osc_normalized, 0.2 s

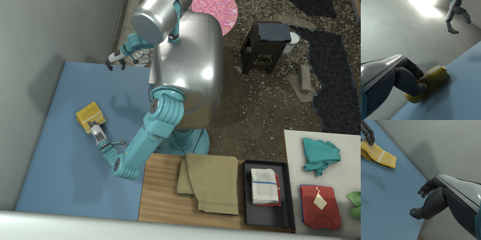R 396 -191 123, 14 3 -99, 97 21 15, 46, tips 15 16 124, 21 78 125, 4 77 125. L 473 139 45, 55 -59 -59, -40 43 -81, 12, tips 15 -31 124, 21 -58 126, 4 -58 126. Base. Camera -14 579 1213, 2 -40 -92, -100 -8 2

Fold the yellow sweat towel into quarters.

[0.000, 0.000, 0.000, 0.000, 0.000, 0.000, 0.04, 0.000, 0.000, 0.000, 0.000, 0.000, 0.000, 0.000, 0.000, 0.000, 0.000, 0.003, -0.001, 0.038, 0.030, 0.003, 0.00, -0.001, 0.066, -0.001, -0.003, -0.057, -0.009, 0.002, -0.043, -0.001, 0.000, 0.000, 0.000]
